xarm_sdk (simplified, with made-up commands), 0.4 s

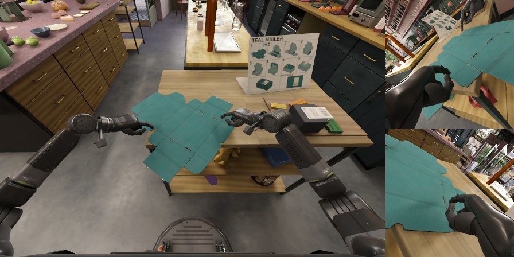R 531 -184 875, 17 18 -97, 84 49 24, 0, tips 33 78 94, 29 109 122, 5 40 64, -10 37 58, -22 37 54. L 485 240 875, 15 -23 -96, -59 76 -27, 0, tips 32 -78 95, 29 -109 121, 6 -40 64, -9 -38 59, -22 -38 55. Base. Head 0 49. Camera 82 1 1400, 64 0 -77, 0 -100 0
right.set_servo_cartesian([531.3, -184.4, 875.4, 165.9, -3.8, 121.3])
right.set_gripper_position(0)
right.move_thumb(32.9, 77.6, 94.3)
right.move_index(28.7, 109.1, 121.8)
right.move_middle(5.5, 40.3, 64.0)
right.move_ring(-9.7, 37.4, 58.4)
right.move_little(-22.0, 37.1, 54.4)
left.set_servo_cartesian([484.9, 239.9, 874.9, -164.1, -1.2, -142.3])
left.set_gripper_position(0)
left.move_thumb(32.4, -77.8, 94.5)
left.move_index(29.1, -109.5, 121.1)
left.move_middle(5.5, -40.2, 64.2)
left.move_ring(-9.5, -37.8, 59.1)
left.move_little(-22.1, -37.8, 54.8)
base.move(0.0, 0.0, 0.0)
head.move(0.0, 48.7)

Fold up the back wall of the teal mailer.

right.set_servo_cartesian([510.2, -113.9, 875.0, 166.0, -4.0, 121.3])
right.move_index(28.8, 109.3, 121.9)
right.move_middle(5.5, 40.3, 63.9)
right.move_ring(-9.8, 38.2, 58.8)
right.move_little(-21.8, 37.1, 54.3)
left.set_servo_cartesian([505.8, 309.4, 859.1, -154.1, 7.0, -148.3])
left.move_thumb(32.4, -77.7, 94.5)
left.move_index(29.2, -109.7, 121.0)
left.move_middle(5.6, -40.2, 64.1)
left.move_ring(-9.5, -37.8, 59.0)
left.move_little(-22.0, -37.9, 54.9)
base.move(0.0, -0.2, 0.0)
head.move(0.1, 48.6)
